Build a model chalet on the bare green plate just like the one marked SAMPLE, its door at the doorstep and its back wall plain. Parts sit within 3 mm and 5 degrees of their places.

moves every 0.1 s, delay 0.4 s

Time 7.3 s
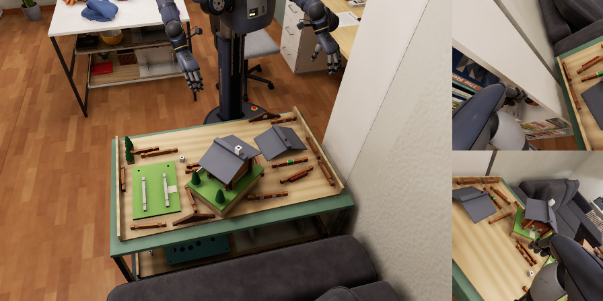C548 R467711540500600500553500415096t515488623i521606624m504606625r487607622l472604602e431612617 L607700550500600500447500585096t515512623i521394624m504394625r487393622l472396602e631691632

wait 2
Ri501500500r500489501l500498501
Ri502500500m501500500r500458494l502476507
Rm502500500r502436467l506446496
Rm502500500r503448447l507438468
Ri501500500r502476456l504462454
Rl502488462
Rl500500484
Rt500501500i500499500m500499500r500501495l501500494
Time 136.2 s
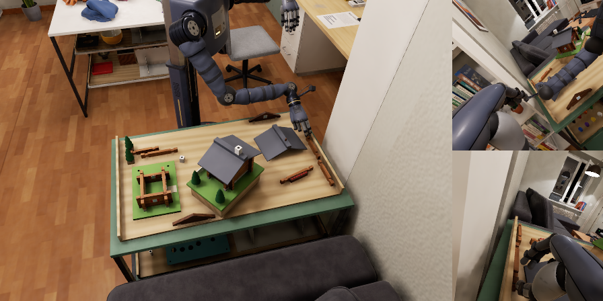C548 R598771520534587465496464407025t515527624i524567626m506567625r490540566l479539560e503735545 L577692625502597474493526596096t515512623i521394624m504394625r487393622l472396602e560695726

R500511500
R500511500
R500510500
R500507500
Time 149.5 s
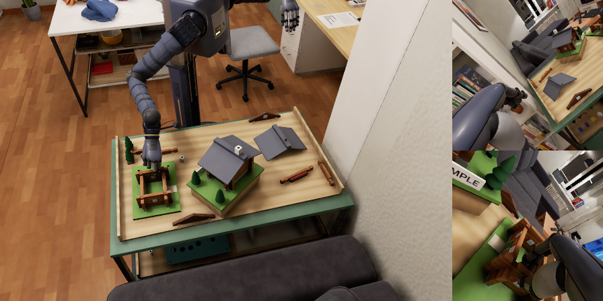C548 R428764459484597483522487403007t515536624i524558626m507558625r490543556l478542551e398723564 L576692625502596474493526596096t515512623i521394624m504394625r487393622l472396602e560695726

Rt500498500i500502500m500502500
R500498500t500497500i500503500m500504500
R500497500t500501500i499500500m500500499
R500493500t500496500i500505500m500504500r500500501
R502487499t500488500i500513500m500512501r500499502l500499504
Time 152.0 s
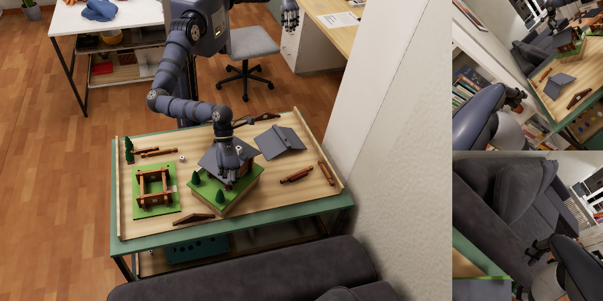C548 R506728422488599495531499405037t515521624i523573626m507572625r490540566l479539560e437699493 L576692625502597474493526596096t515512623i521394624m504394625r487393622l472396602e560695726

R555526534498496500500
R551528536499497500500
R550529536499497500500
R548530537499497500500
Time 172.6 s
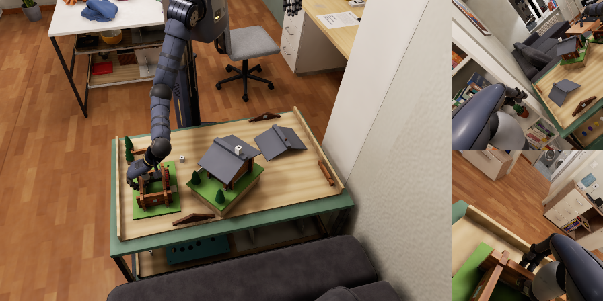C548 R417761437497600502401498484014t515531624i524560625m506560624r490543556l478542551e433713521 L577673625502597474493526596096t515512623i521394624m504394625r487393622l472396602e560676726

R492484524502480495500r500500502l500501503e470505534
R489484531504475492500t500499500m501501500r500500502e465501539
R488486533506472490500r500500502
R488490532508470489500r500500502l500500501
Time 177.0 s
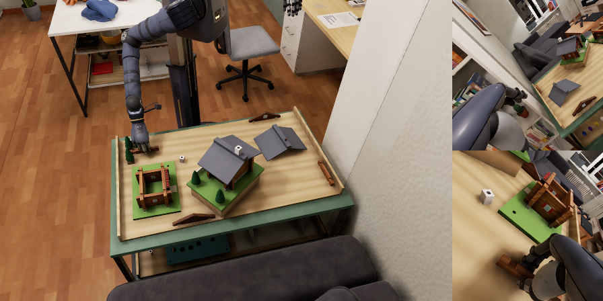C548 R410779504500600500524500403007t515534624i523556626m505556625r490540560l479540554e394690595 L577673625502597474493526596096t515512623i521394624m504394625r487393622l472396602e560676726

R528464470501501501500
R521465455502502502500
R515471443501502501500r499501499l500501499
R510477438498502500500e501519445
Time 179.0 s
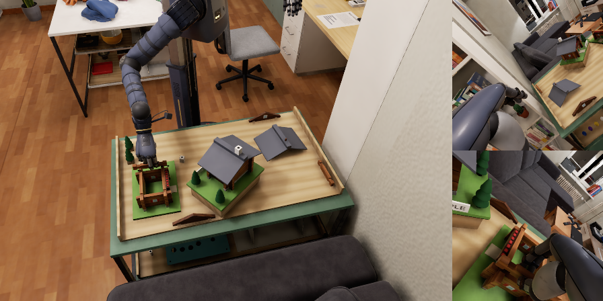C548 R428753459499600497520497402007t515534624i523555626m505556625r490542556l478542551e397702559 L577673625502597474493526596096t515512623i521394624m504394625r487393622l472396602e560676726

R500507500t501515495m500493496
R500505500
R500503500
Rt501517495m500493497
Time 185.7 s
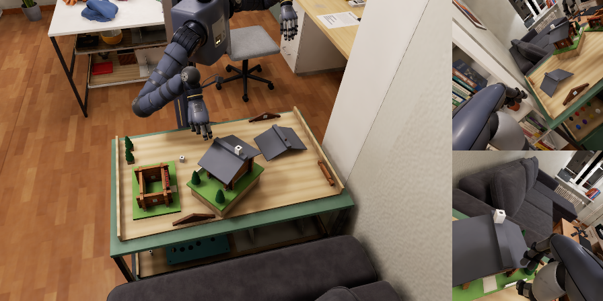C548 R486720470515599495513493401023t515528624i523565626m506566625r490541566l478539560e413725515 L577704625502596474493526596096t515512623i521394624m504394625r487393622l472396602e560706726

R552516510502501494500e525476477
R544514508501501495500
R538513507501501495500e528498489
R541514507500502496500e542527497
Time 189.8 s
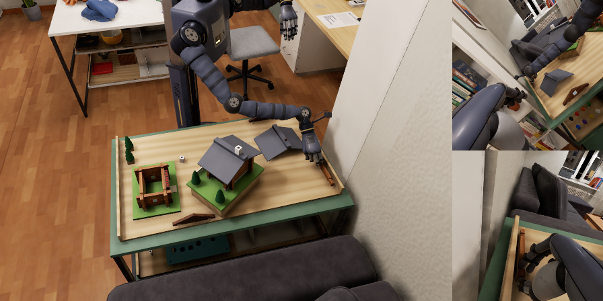C548 R606778481534592483494484401014t515532624i524560626m506560625r490541566l478539560e510728522 L576703625502596474493526596096t515512623i521394624m504394625r487393622l472396602e560706726

R485503506501491501500r500500497
R485503506501491501500t500503499i499493498r500500497l500500498
R484504505500490501500l500500498 L500500499
R484504505500490501500i499493498r500500497l500500498
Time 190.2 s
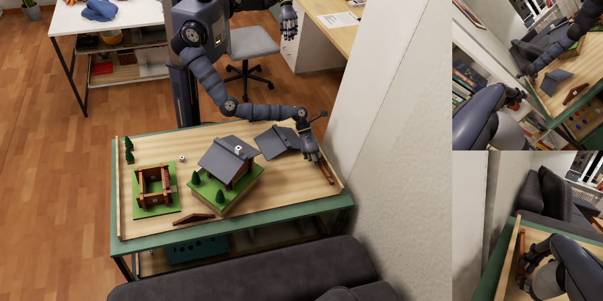C548 R604778483535592485501484401010t515534624i524561626m506558625r490541565l478540559e506730519 L577704625502596474493526596096t515512623i521394624m504394625r487393622l472396602e560706726

R485503504501491501500r500501497l500501498
R487503504501491501500l500501498 L500500500
R488503504501492501500
R490503504501494500500i499495499
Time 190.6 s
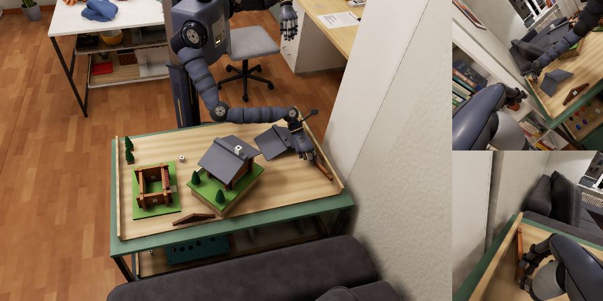C548 R597778486537592490516484403007t515536623i525560626m506556624r490540561l479540555e495733514 L577704625502596474493526596096t515512623i521394624m504394625r487393622l472396602e560706726

R493503504500497500500t500501500i500498500
R497502503t500499500i500501500m500501500r500500501l500500501
R500497502t500492501i500511500m500508501r500500502l500499502
R500493501i500509500m500509501r500498503l501498503e500495495
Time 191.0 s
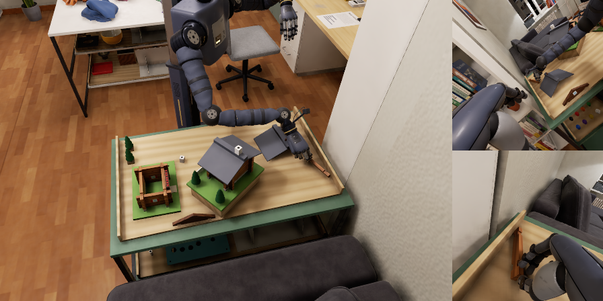C548 R592778487537593495526484405008t515535623i525560626m506556624r490541558l478541553e486734510 L576704625502596474493526596096t515512623i521394624m504394625r487393622l472396602e560706726

R499488500i499506500r500498503l501498503
R499487500i499501500r500498503l501499503
R500491500t500499500m500502500r500500502 L500500500
Rr500500502
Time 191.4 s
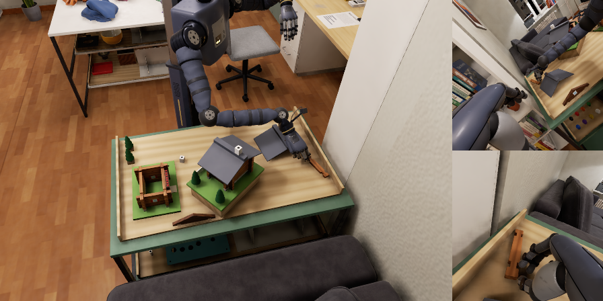C548 R591778488537593496529484405010t515534623i525561626m506558624r490541559l478540554e484734509 L577704625502597474493526596096t515512623i521394624m504394625r487393622l472396602e560706726

Rl500500501
Rr500500502l500500501
Rl500500501
Rr500501501
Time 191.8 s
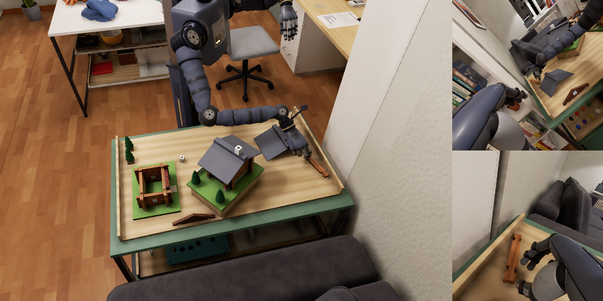C548 R590774488537593496529484405022t515529624i523566626m506565625r490539563l479538558e484732507 L576704625502597474493526596096t515512623i521394624m504394625r487393622l472396602e560706726

R501495499t500490500i500508499m500509500r500501501l500501501
R503486498t500487500i500511499m500512500
R506476495500505499500
R510467491500512498500i500505500
R513466488500517498500m500501500
R514470487499519498500
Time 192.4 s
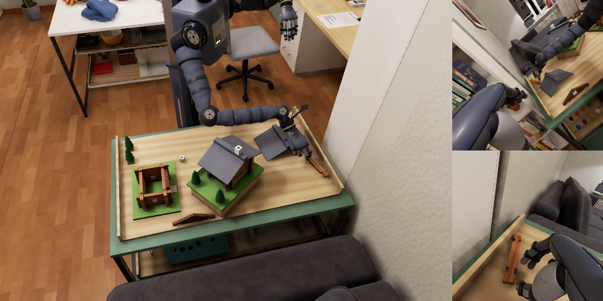C548 R591772488537593496529484405031t515524624i523570625m506570625r490540566l479539559e484732507 L577704625502597474493526596096t515512623i521394624m504394625r487393622l472396602e560706726

R513479488499516498500
R512487489499510499500
R508494492499505499500
hold
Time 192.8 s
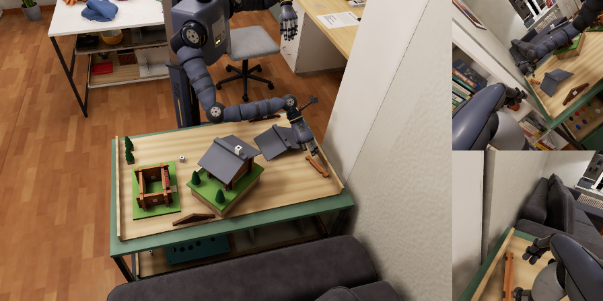C548 R594760484539592490514484402046t515516624i523577625m506578625r490540566l479539560e492729508 L576704625502597474493526596096t515512623i521394624m504394625r487393622l472396602e560706726

R500499499500501500500
hold
R500500500
R500503500 L500502500
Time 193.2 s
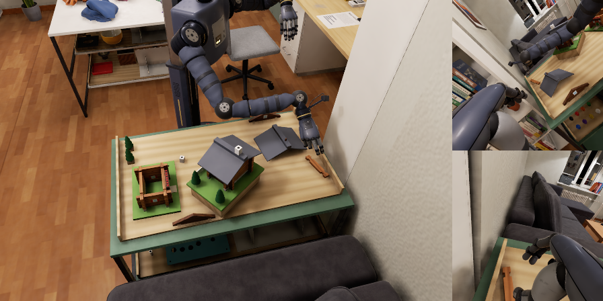C548 R599754479538591483496483402047t515516624i523577625m506577625r490540566l479539560e501726512 L577704625502597474493526596096t515512623i521394624m504394625r487393622l472396602e560706726

R500509500e499506497 L500509500e500509500
R500517500e500515497 L500517500e500518500
R500523500e499522499 L500523500e500523500
R501525501e499523501 L500524500e499523501
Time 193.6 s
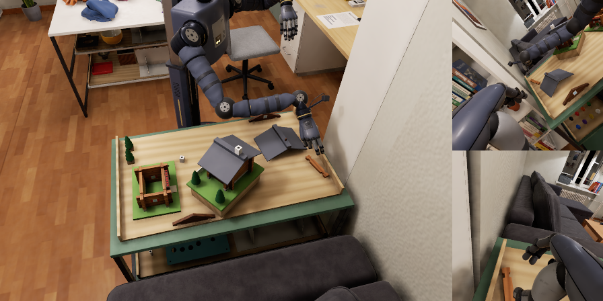C548 R599754479538591482496483402047t515516624i523577625m506577625r490540566l479539560e501726512 L577704625502596474493526596096t515512623i521394624m504394625r487393622l472396602e560706726

R500524501e500523501 L500524500e499522501
R500519500e500521500 L500519500e501521499
R500511500e500514499 L500511500e503515498
hold
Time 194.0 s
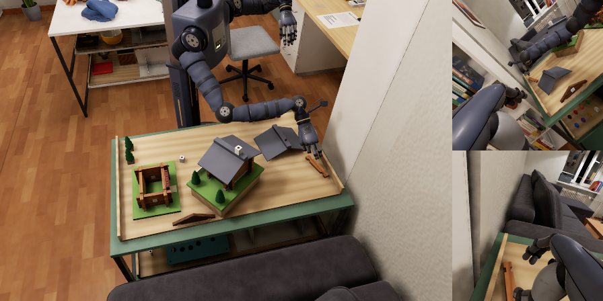C548 R599762479538591482496483402047t515516624i523577625m506577625r490540566l479539560e501731511 L577712625502597474493526596096t515512623i521394624m504394625r487393622l472396602e560712726

hold
hold
hold
hold
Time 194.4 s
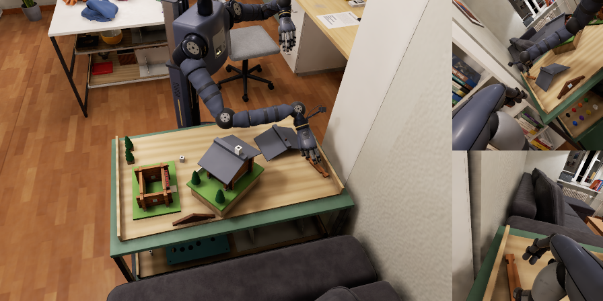C548 R600769479538591482496483402047t515516624i523577625m506577625r490540566l479539560e501740511 L577719625502597474493526596096t515512623i521394624m504394625r487393622l472396602e560721726

R504501493500501500500
R507502488500504499500
R510504488499510498500
R511506491498514498500
R510508494498513499500
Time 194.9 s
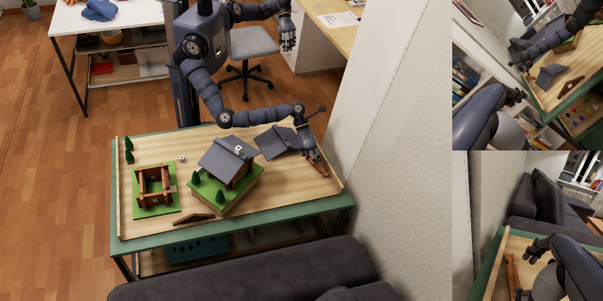C548 R600769479538591482496483402047t515516624i523577625m506577625r490540566l479539560e502740511 L577718625502597474493526596096t515512623i521394624m504394625r487393622l472396602e560721726

R508507496499509499500
R504504498500505500500
R501501499500502500500
R500500500
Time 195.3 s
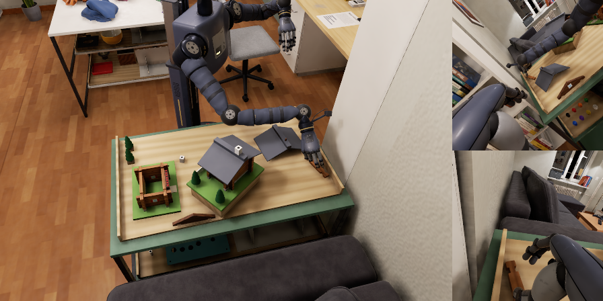C548 R603771474537590477483482403047t515516624i523577625m506577625r490540566l479539560e509737515 L577718625502597474493526596096t515512623i521394624m504394625r487393622l472396602e560721726

hold
R500501500
R500505500
R500510501499499500500
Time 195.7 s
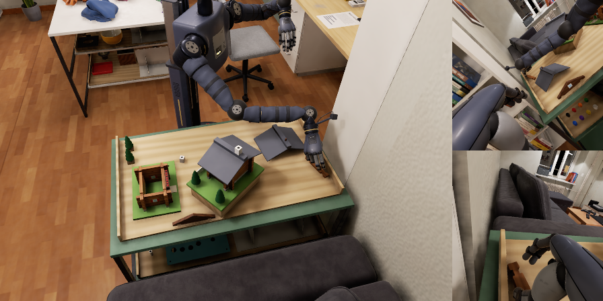C548 R606772473535590473474481405047t515516624i523577625m506577625r490540566l479539560e514735520 L577718625502597474493526596096t515512623i521394624m504394625r487393622l472396602e560721726

R500514501
R500515500500500500500
R500511500
R500507500
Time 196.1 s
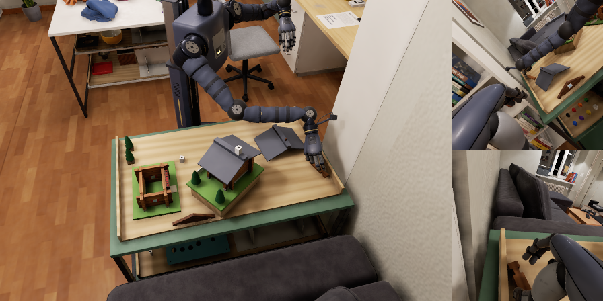C548 R606774473535589473474481405047t515516624i523577625m506577625r490540566l479539560e514736520 L577718625502597474493526596096t515512623i521394624m504394625r487393622l472396602e560721726

R497503499
R494502497
R492502494t499500501
R490501494
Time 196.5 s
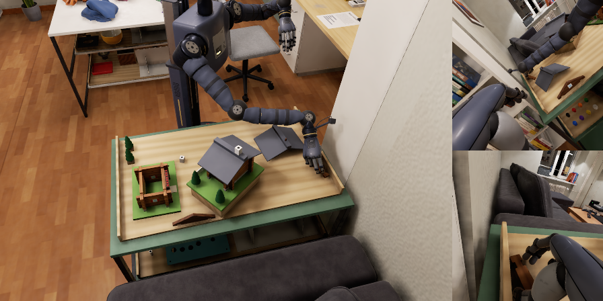C548 R606779473535589472475481405047t515516624i523577625m506577625r490540566l479539560e515737521 L577718625502597474493526596096t515512623i521394624m504394625r487393622l472396602e560721726

R489501494
R490502494t498502500
R491502494t497502500
R489502493 L500500499
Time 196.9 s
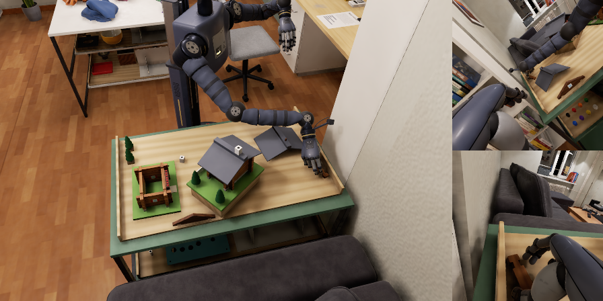C548 R604779472536589472475481405047t517515624i523577625m506577625r490540566l479539560e513738520 L577718625502596474493526596096t515512623i521394624m504394625r487393622l472396602e560721726

R489502493
R491502494t496501499 L500500500
R493502496
R495502497t496501499 L500500500
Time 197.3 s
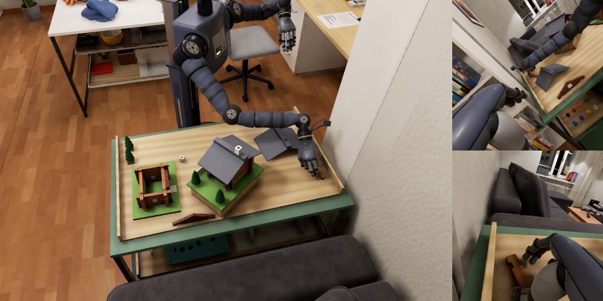C548 R600779470536589472475481405046t517516625i523577625m506577625r490540566l479539560e509740517 L577718625502596474493526596096t515512623i521394624m504394625r487393622l472396602e560721726

Rt496500500
hold
R500499499
R501496500t496500500
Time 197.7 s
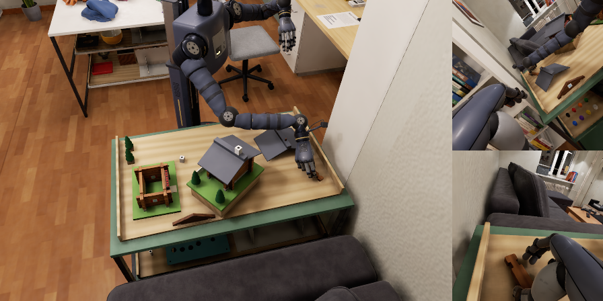C548 R596779468536589473475481405045t516517624i523577625m506577625r490540566l479539560e505741515 L577718625502596474493526596096t515512623i521394624m504394625r487393622l472396602e560721726

R501491501
R500486501t501499500e500494494
R500485500t503499500
R500487500
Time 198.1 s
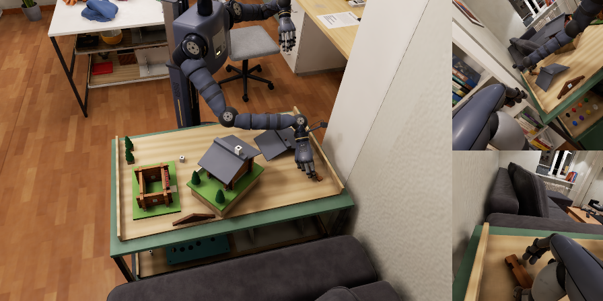C548 R596779468536589473475481405045t514517624i523577625m506577625r490540566l479539560e505741515 L577718625502596474493526596096t515512623i521394624m504394625r487393622l472396602e560721726

R500491500
hold
hold
hold
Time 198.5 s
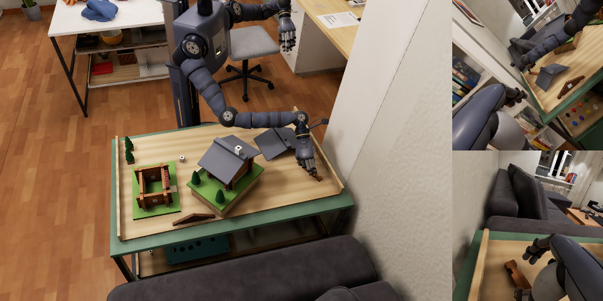C548 R596774468535589472475481405046t514516624i523577625m506577625r490540566l479539560e505739513 L577718625502597474493526596096t515512623i521394624m504394625r487393622l472396602e560721726

hold
hold
R500500499
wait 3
R502491500500496501500t500505500i500496500m500495500
R503481500501491502500
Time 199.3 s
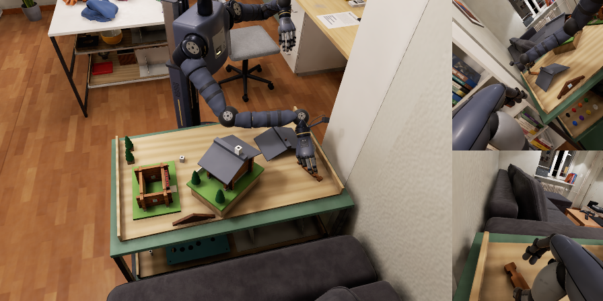C548 R596772468535589472475481405046t515516624i523577625m506577625r490540566l479539560e505739513 L577718625502596474493526596096t515512623i521394624m504394625r487393622l472396602e560721726

R504473499502484504500t500505500i500496500
R504471500502478507500t500504500i500496500m500496500
R504472500502474509500t500499500i500501500m500500501
R503475501501472511500t500504500i500498500m500498500r500500499l500500499
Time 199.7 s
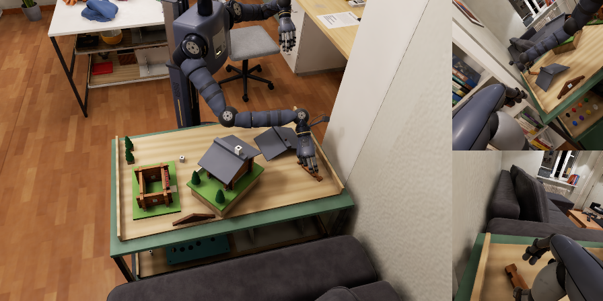C548 R597770468536590474479480404042t515518624i523575625m506575625r490540566l479539560e505738512 L577718625502597474493526596096t515512623i521394624m504394625r487393622l472396602e560721726

R502479502499472512500t500502500i500498500m500498500r499500500l500499500
R501481504497472512500t500503499i500498500m500498499l501500500e493483486
R500486505496472512500t500501500i500498500m500499500r500500501e493483487
R499489506496471511500t500503500i500499500m500499500r501500500
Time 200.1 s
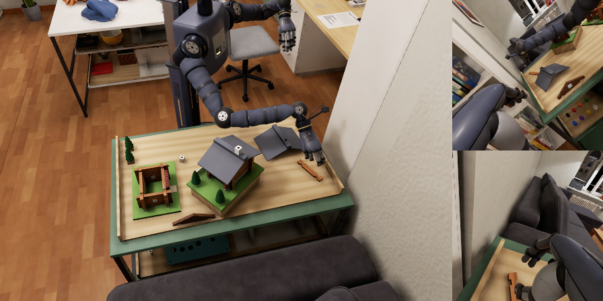C548 R598758468531594488514483402036t515521624i523572625m506572626r490540566l479539560e500734506 L577718625502596474493526596096t515512623i521394624m504394625r487393622l472396602e560721726

R497492507495471510500t500507499i500498499m500497499r500500497l500500498
R496494508495471509500t500499500i500501500m500501500r500501500l499500500
R495496508495470507500i500500501m500501500r500500501
R494499508496470505500t500496501l500500501
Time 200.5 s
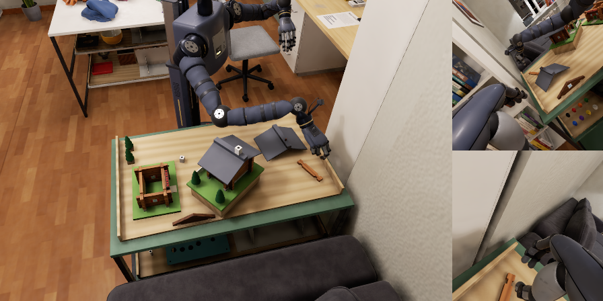C548 R598752470519598494550485415031t515524624i523570625m506570625r490540566l479539560e497726500 L577718625502596474493526596096t515512623i521394624m504394625r487393622l472396602e560721726

R494502508498470504500
R494504507499469504500
R494507505499469503500
R494510504500469503500
